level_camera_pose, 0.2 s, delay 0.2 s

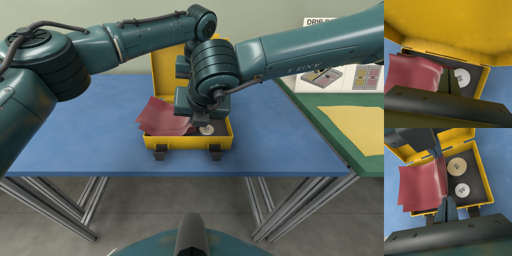R 9 264 328, -11 84 52, 99 13 1, 2. L 3 269 465, -7 98 17, 100 8 -1, 2. Base. Head 0 42. Camera 1184, 0 67 74, 100 0 0
R502566332489584552599513501002 L501567366493598517600508499002 B500500500 E500500

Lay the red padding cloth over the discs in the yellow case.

R513573332486584552599517501000 L512573366491598518600509499004
